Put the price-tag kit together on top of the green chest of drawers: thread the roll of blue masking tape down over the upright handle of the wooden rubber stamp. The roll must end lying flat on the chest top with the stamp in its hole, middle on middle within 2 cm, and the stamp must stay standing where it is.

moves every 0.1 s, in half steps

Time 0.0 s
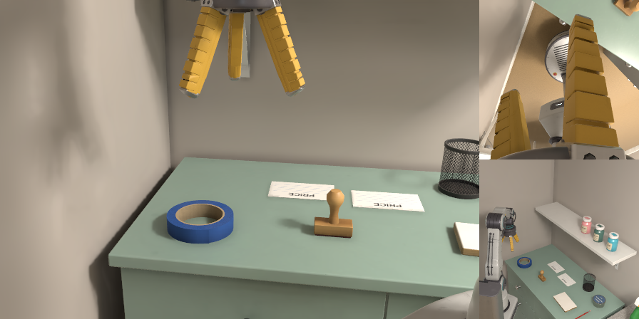C520 R503532400500600500581500559101e545452352

R500500502500500500460
R495516515502500501460
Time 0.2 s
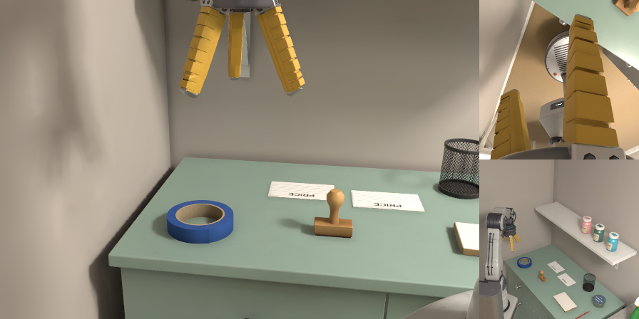C520 R503532400500600500581500559101e545452352

R484540539505498503460
R477562559505496505500
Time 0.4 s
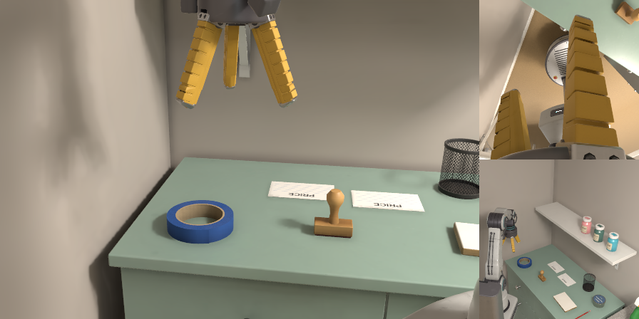C520 R501537405499600502580500559098e543453355

R471576568508496506500
R471582568510496508460
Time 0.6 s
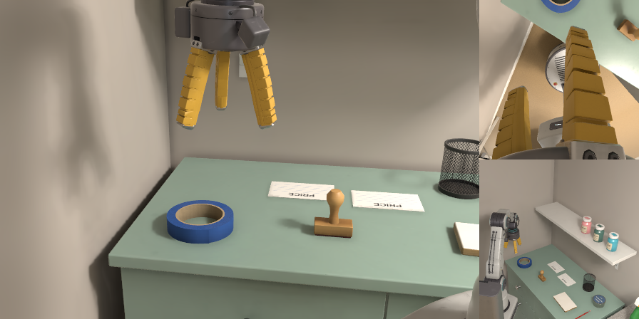C520 R498546412497600505580500561083e539457361

R472586566510494508460
R475590561510494508500
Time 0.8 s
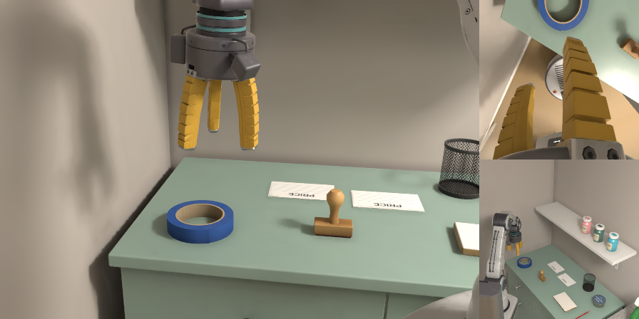C520 R495553417495600507579500562071e535461367

R478594556512494507500
R480598548512492507500
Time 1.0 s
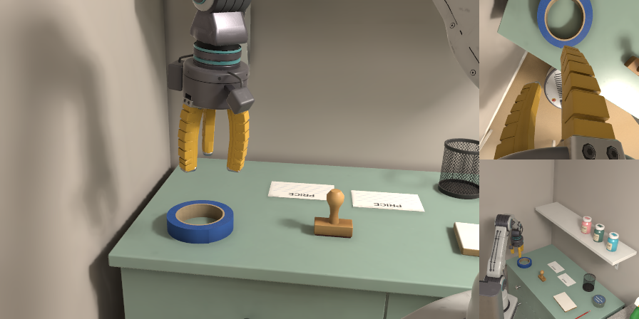C520 R492566425492599511577499564050e531467373

R484602539512492506500
R490594527510492506500
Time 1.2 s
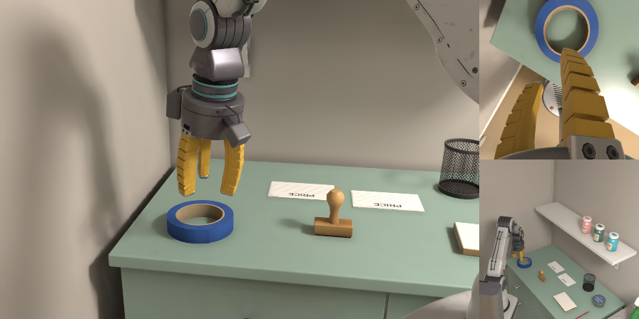C520 R491577428489598514575498566048e528472378

R495578515509494504500
R499550506507496503500
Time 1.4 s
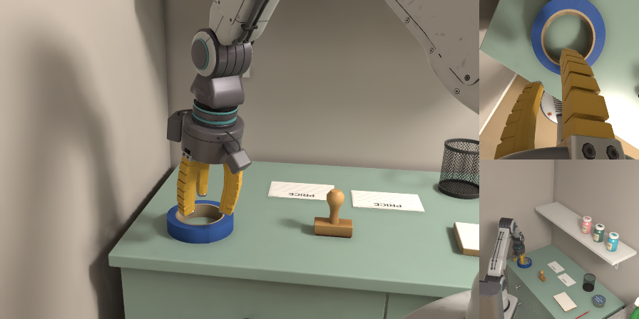C520 R490585430488598517573498568048e526477381

R500520502502498501500
hold
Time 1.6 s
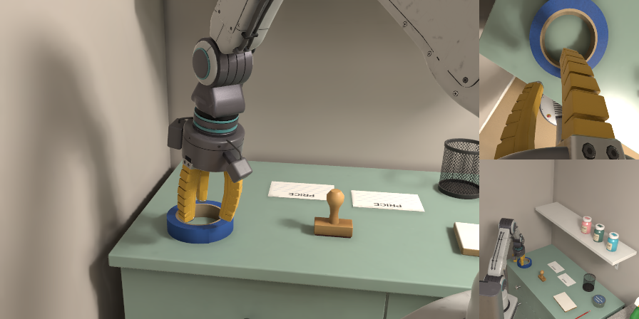C520 R490586430487598517573497568048e525478382

hold
R502500500
hold
R502502500
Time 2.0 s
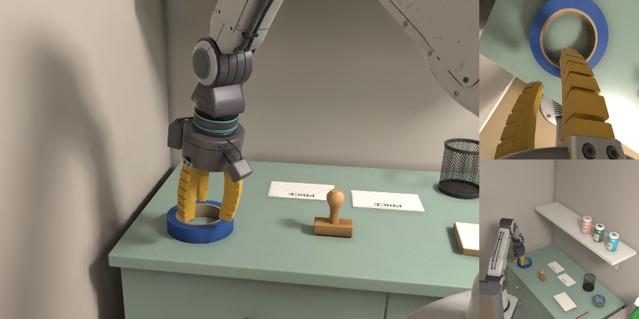C520 R490586430487598517573497568048e525478382

R500516500
R500530500
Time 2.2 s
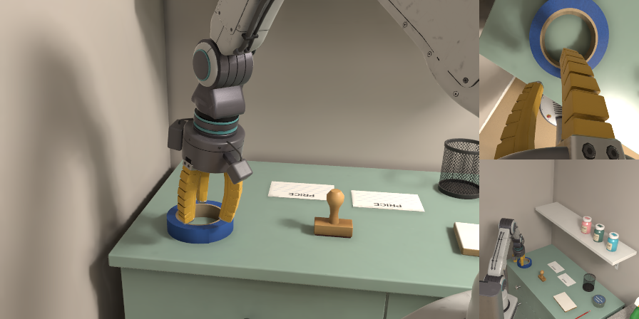C520 R490587430487598517573497568048e525479383

R500538502
R500538502500500502460
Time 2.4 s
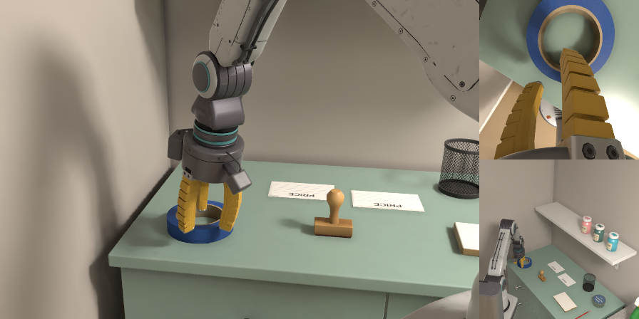C520 R490591430487598517573497568048e524482384

R502532500500500500460
R502524500500500500460
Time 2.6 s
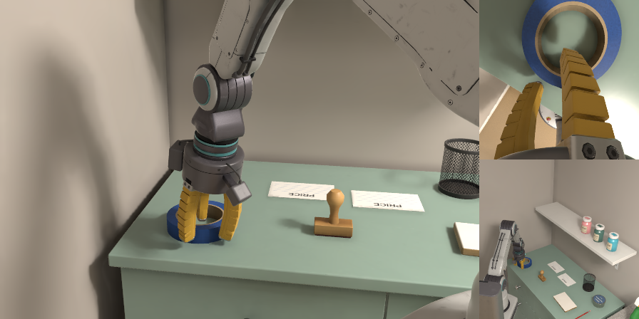C520 R490595430487598517573497568048e523484386

hold
hold
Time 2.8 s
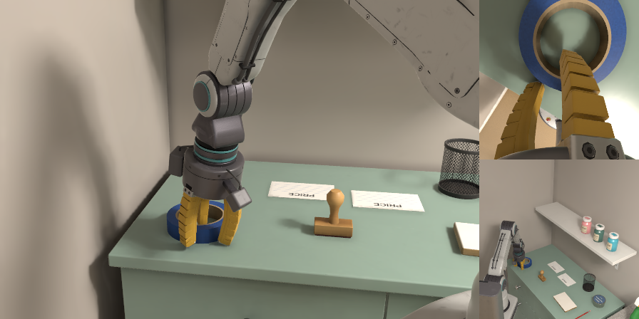C520 R490597430487598517573497568042e522485386

R502500500500500500460
hold
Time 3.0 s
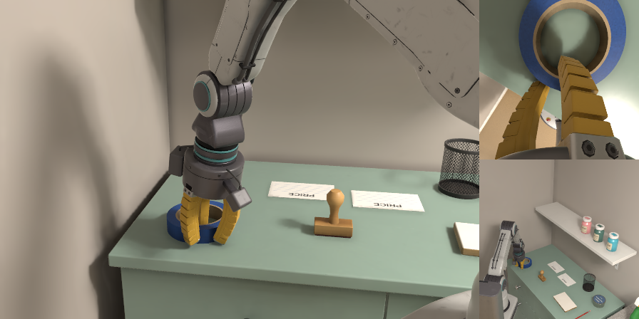C520 R490597430487598517573497568025e522485386

R500500500
hold
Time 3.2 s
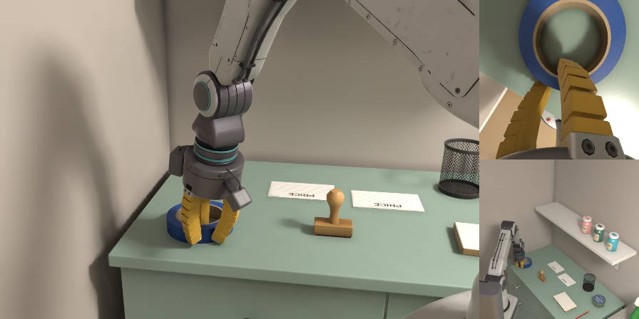C520 R490597430487598517573497568022e522485386

hold
hold
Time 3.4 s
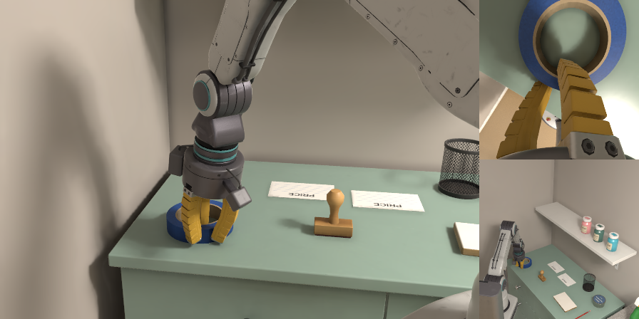C520 R490596430487598517573497568021e522485386

hold
R502478500
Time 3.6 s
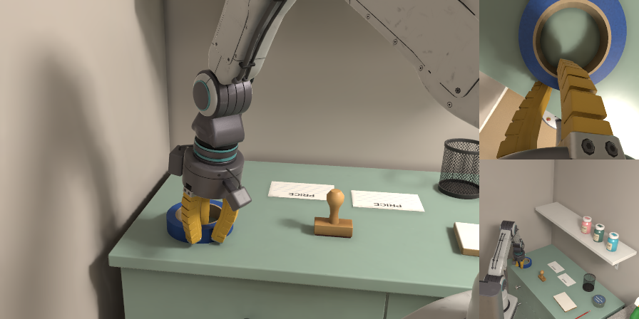C520 R490596430487598517573497568020e522485386

R504450501
R515424501500502502500
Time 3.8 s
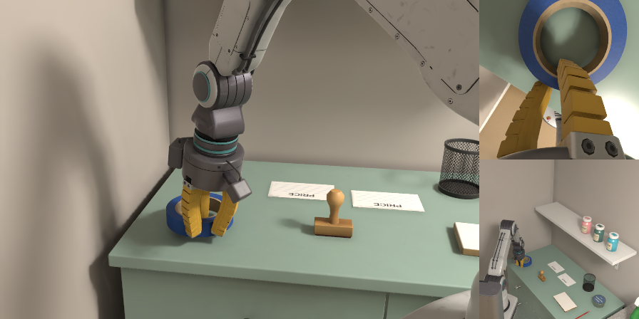C520 R490593430487598517573497568020e524482384

R530416497500506500500
R554424494500510500500
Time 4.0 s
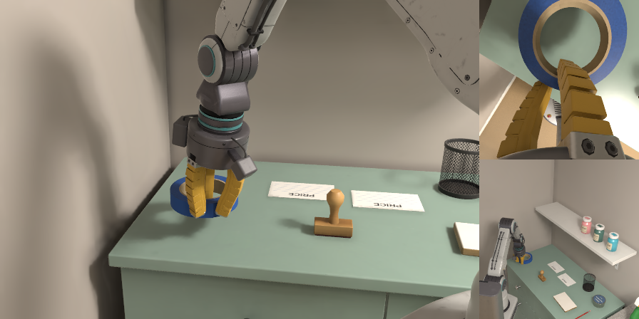C520 R492585430487598518574497567020e528475381

R576442493500514500500
R592462491500516500500
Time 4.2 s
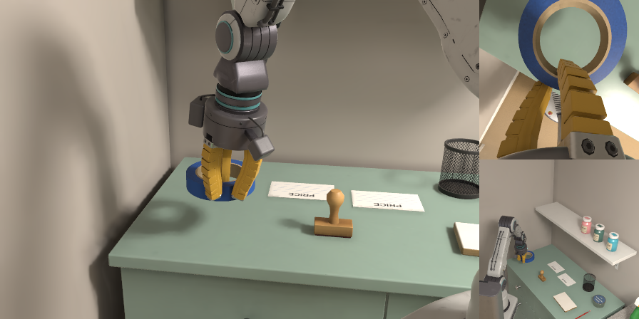C520 R500576428488598519578497563020e533469378

R601478491500518500500
R603490491500522500500
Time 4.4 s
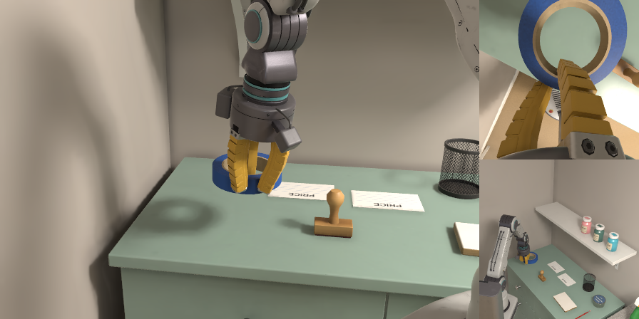C520 R511573427489598519582497558020e539465376

R604498490500524500500
R603500493500524500500
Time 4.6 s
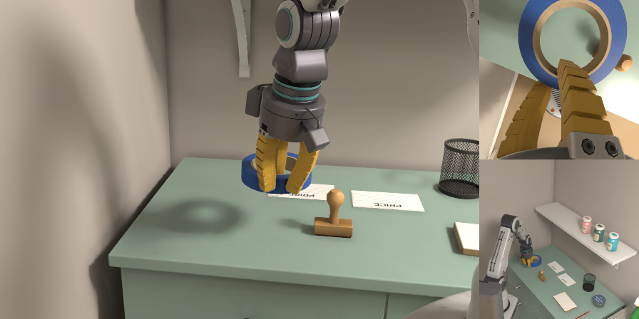C520 R521573426491597520586497550020e544463375

R599500493500522500500
R585500493498520499500
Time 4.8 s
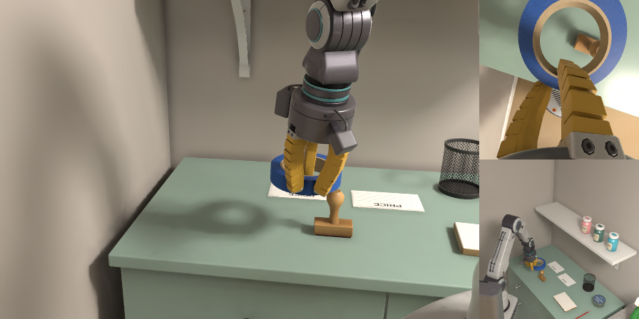C520 R532573425493597521590497543020e549461374

R565500495500516500500
R536500498500508500500
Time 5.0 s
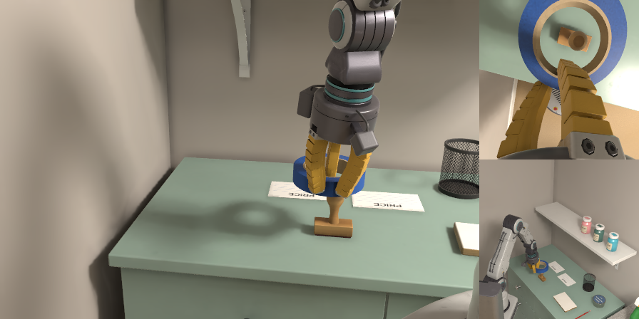C520 R539573424494598521593498537020e552460373

hold
hold
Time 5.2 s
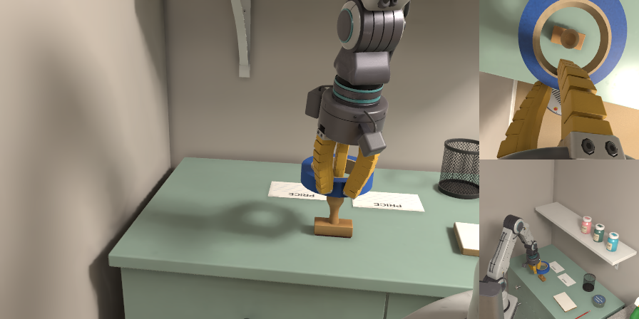C520 R540573424495598521593497536020e553460373

hold
hold
hold
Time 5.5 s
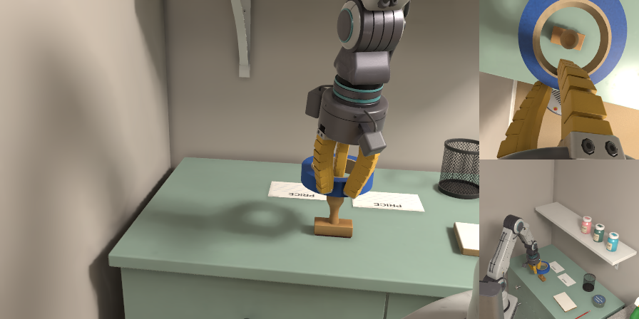C520 R540573424495598521593497536020e553460373

R502520501
R503544503
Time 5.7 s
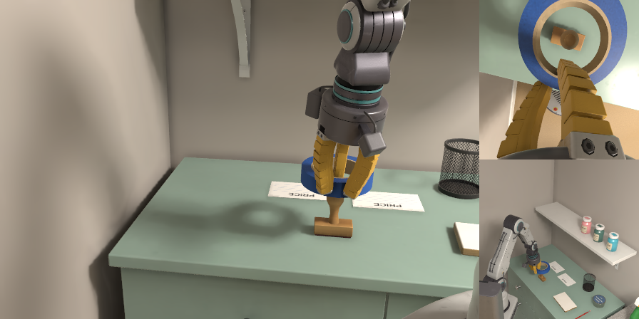C520 R540575424495598521593497536020e553461375

R501560504
R500562502
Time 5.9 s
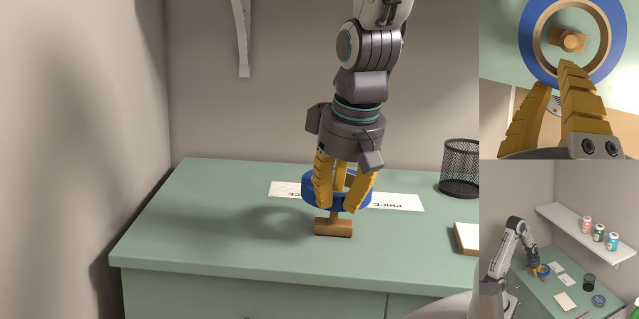C520 R540581424495598521593497536020e552464379

R500558500
R500548500
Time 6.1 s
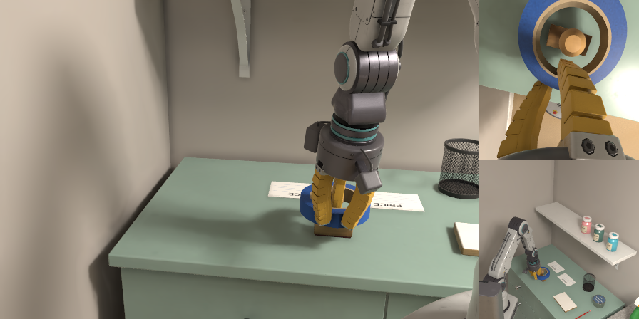C520 R540588424495598521593497536020e551468384

R500536500
R502528500
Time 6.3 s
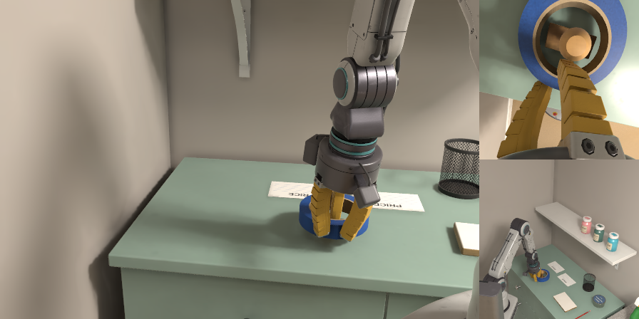C520 R540592424495598521593497536020e550471387

R502524500
R502522500
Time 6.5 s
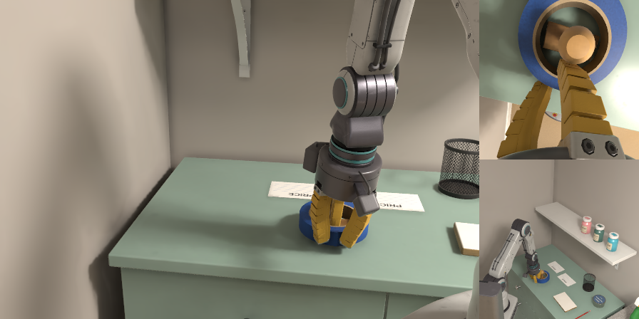C520 R540595424495598521593497536020e549473389

R500514502
hold
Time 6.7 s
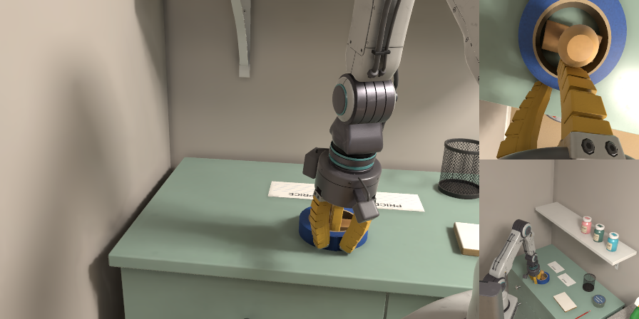C520 R540596424495598521593497536019e549474390

hold
hold
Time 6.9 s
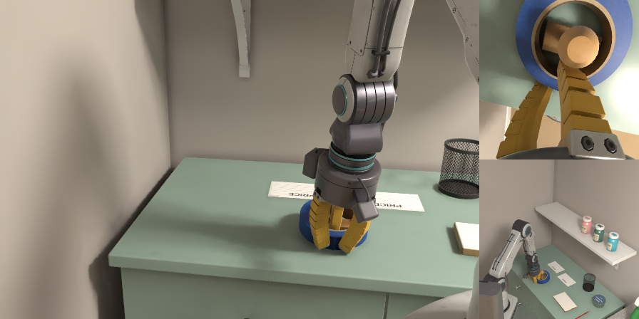C520 R540597424495598521593497536019e549474390

R500500500500500500510
hold
hold
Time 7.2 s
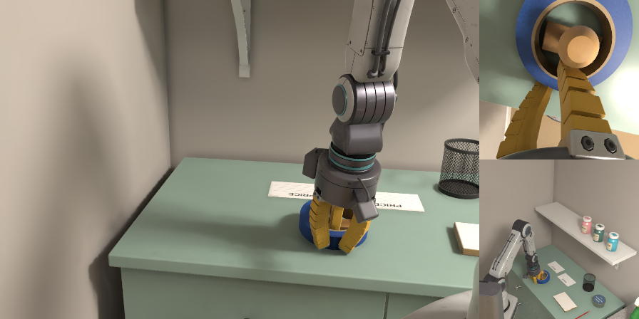C520 R540597424495598521593497536019e549474390

hold
hold
